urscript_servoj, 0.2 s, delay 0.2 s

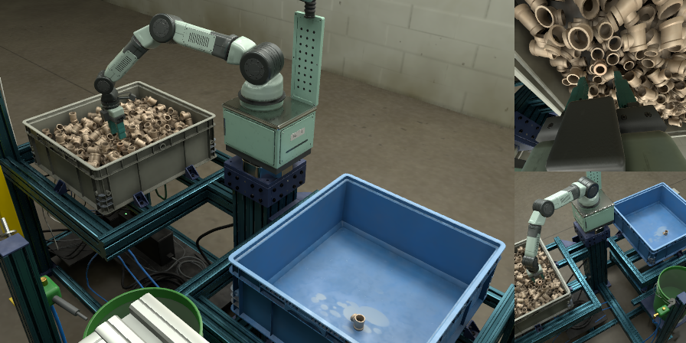R joints 75 74 21 65 -33 49 -41, 251 -572 934, -7 1 -100, -6 -100 0, 50. Camera 1166 1004 1885, -62 -56 -55, -67 74 1
servoj([1.3026, 1.2958, 0.3692, 1.1394, -0.5742, 0.8491, -0.7155])
rq_move(120)

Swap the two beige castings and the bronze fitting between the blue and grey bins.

servoj([1.2803, 1.3012, 0.3696, 1.1516, -0.6694, 0.8508, -0.9187])
